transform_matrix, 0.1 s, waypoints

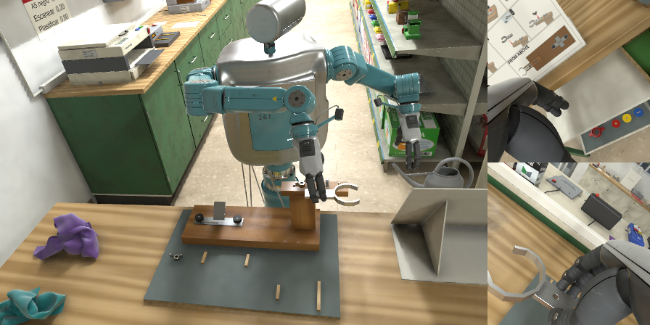R 625 48 227, 5 15 -99, 97 -22 1, 21, tips 15 29 124, 24 65 125, 6 65 125. L 330 388 82, -13 0 -99, -99 0 13, 96, tips 15 12 123, 21 -106 124, 4 -106 125. Base. Camera 1286 -90 812, -81 -4 -58, 5 99 -13
right matrix: 0.219 0.975 0.046 0.625 0.964 -0.223 0.145 0.048 0.152 0.012 -0.988 0.227; gripper: 0.021; thumb: 0.015 0.029 0.124; index: 0.024 0.065 0.125; middle: 0.006 0.065 0.125
left matrix: -0.001 -0.992 -0.128 0.330 -1.000 0.002 -0.005 0.388 0.005 0.128 -0.992 0.082; gripper: 0.096; thumb: 0.015 0.012 0.123; index: 0.021 -0.106 0.124; middle: 0.004 -0.106 0.125
base: 0.000 0.000 0.000

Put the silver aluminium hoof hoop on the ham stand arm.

right matrix: 0.235 0.972 0.030 0.592 0.961 -0.237 0.143 0.079 0.146 -0.005 -0.989 0.251; gripper: 0.006; thumb: 0.017 0.046 0.118; index: 0.023 0.054 0.122; middle: 0.006 0.056 0.122
left matrix: -0.001 -0.992 -0.127 0.330 -1.000 0.002 -0.004 0.388 0.005 0.127 -0.992 0.082
base: 0.000 0.000 0.001
